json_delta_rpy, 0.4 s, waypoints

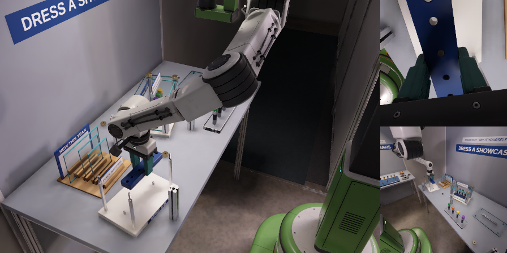R 585 339 147, 0 -1 -100, 99 -12 0, 40. Base. Camera 134 971 906, 32 -72 -61, -91 -42 1

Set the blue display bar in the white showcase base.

{"arm": {"position": {"x": 7.7, "y": 24.7, "z": -80.7}, "rotation": {"roll": 0.5, "pitch": 0.1, "yaw": -0.8}, "grip": 0.01}}
